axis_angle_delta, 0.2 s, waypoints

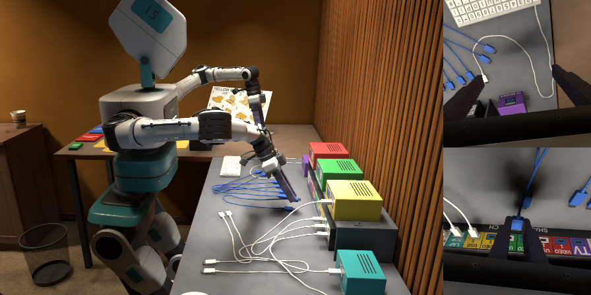R 577 -81 64, 51 -5 -86, 11 99 0, 20. L 469 340 182, 21 -2 -98, 9 100 0, 128. Base. Camera 453 -1187 634, -10 94 -33, 99 10 -2

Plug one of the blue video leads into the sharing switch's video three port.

right position: 1.3 -4.8 0.1; rotation: 0.00 0.00 1.00 5.0; gripper: 0.0
left position: 0.0 0.0 0.0; rotation: 0.94 -0.21 0.28 0.1
base: 0.0 0.0 0.0
